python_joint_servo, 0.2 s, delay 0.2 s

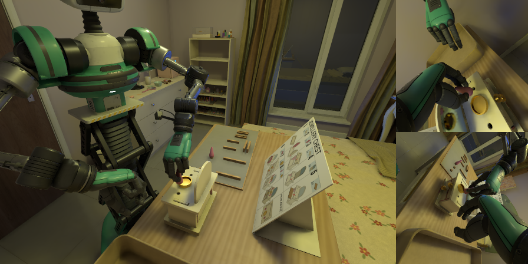R joints 26 52 -27 93 96 -67 -91, 489 -240 182, 39 12 -91, -11 99 9, 24, tips 15 27 125, 23 66 125, 6 66 125, -10 41 66, -21 39 59. L joints 65 21 -79 85 67 -51 -16, 492 -75 174, 14 4 -99, -27 96 0, 10, tips 15 -33 124, 25 -57 126, 7 -59 125, -10 -43 56, -22 -42 51. Torso joints 397. Base. Camera 840 -406 575, -55 69 -46, 78 62 -1
right.servo_j([0.458, 0.916, -0.465, 1.622, 1.671, -1.172, -1.591])
right.gripper.move(0.024)
right.move_thumb(0.015, 0.027, 0.125)
right.move_index(0.023, 0.066, 0.125)
right.move_middle(0.006, 0.066, 0.125)
right.move_ring(-0.010, 0.041, 0.066)
right.move_little(-0.021, 0.039, 0.059)
left.servo_j([1.141, 0.366, -1.380, 1.482, 1.178, -0.897, -0.274])
left.gripper.move(0.010)
left.move_thumb(0.015, -0.033, 0.124)
left.move_index(0.025, -0.057, 0.126)
left.move_middle(0.007, -0.059, 0.125)
left.move_ring(-0.010, -0.043, 0.056)
left.move_little(-0.022, -0.042, 0.051)
torso.move(0.397)
base.move(0.000, 0.000, 0.000)

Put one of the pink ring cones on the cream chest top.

right.servo_j([0.457, 0.916, -0.464, 1.621, 1.672, -1.172, -1.593])
right.gripper.move(0.025)
right.move_thumb(0.015, 0.027, 0.124)
left.servo_j([1.127, 0.297, -1.387, 1.386, 1.171, -0.867, -0.305])
left.gripper.move(0.000)
left.move_thumb(0.017, -0.049, 0.118)
left.move_index(0.022, -0.049, 0.123)
left.move_middle(0.006, -0.051, 0.121)
left.move_little(-0.021, -0.041, 0.051)
